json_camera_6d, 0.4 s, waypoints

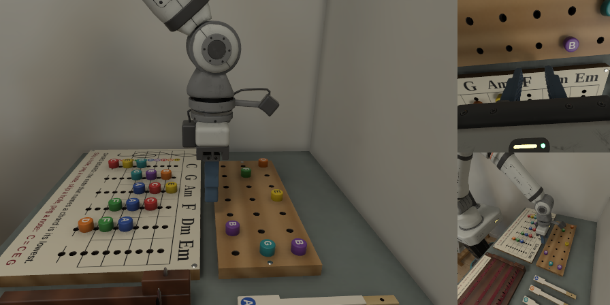R -29 59 556, -3 93 36, 7 37 -93, 34. Camera 305, 2 -93 -37
{"arm": {"position": [-0.029, 0.059, 0.556], "rotation": [0.997, -0.001, 0.079, 0.074, 0.365, -0.928], "gripper": 0.034}}

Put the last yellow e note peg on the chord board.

{"arm": {"position": [0.081, 0.048, 0.599], "rotation": [0.997, -0.007, 0.077, 0.074, 0.367, -0.927], "gripper": 0.034}}
